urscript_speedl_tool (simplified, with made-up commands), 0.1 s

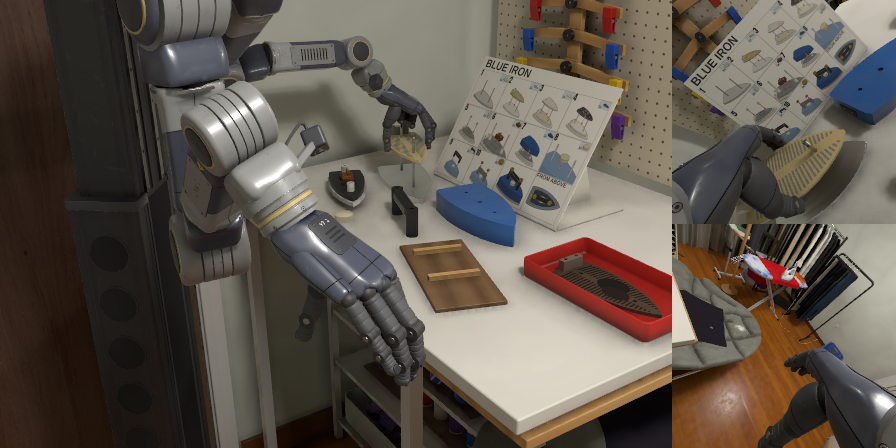R 4 401 618, 0 100 0, 88 0 -48, 96, tips 15 -12 123, 21 106 124, 4 106 125, -13 107 122, -28 104 102. L 136 527 1610, 0 100 3, -99 0 -16, 75, tips 15 -3 125, 24 -92 126, 7 -94 125, -10 -43 56, -22 -42 51. Base. Camera 1441, -2 41 91, 100 4 0

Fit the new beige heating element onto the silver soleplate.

right: speedl(in_tool([0.000, 0.000, 0.000, 0.00, 0.00, 0.00]), a=5)
right: rq_move(0)
right: set_thumb([0.000, 0.000, 0.000])
right: set_index([0.000, 0.000, 0.000])
right: set_middle([0.000, 0.000, 0.000])
right: set_ring([0.000, 0.000, 0.000])
right: set_little([0.000, 0.000, 0.000])
left: speedl(in_tool([0.005, 0.000, 0.110, 0.00, 0.00, 0.00]), a=5)
left: rq_move(95)
left: set_thumb([0.000, 0.000, 0.000])
left: set_index([0.000, 0.000, 0.000])
left: set_middle([0.000, 0.000, 0.000])
left: set_ring([0.000, 0.000, 0.000])
left: set_little([0.000, 0.000, 0.000])
set_base([0.000, 0.000, 0.00])
